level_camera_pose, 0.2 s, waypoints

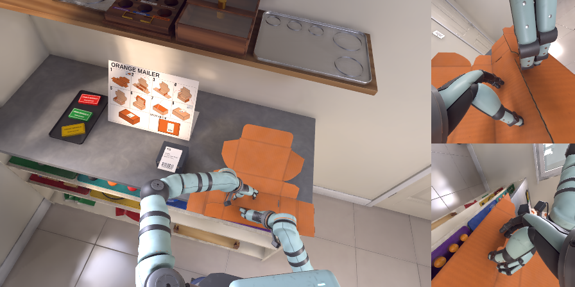R 240 1050 336, 12 90 42, -96 0 27, 45, tips 12 10 105, 18 68 105, 3 68 104. L 225 1094 425, 1 100 1, -99 1 -10, 76, tips 14 5 104, 18 -84 105, 4 -85 105. Base. Camera 1967, 8 84 54, 100 -9 0
R560762334512590542404500527045t500500500i500500500m500500500 L556773356501600501401501490076t500500500i500500500m500500500 B500500500

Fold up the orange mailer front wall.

R559764321519573566404500527045m499502501 L556775356500600501400500491076t499500500m500501502
